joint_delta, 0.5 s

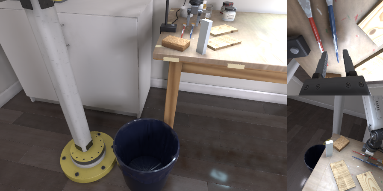R joints -59 77 56 0 47 -44, 411 501 802, 0 0 -100, 97 23 0, 34. Camera 658 -453 1109, -38 68 -63, 87 48 0

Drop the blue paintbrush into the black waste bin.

R478629299500572522500
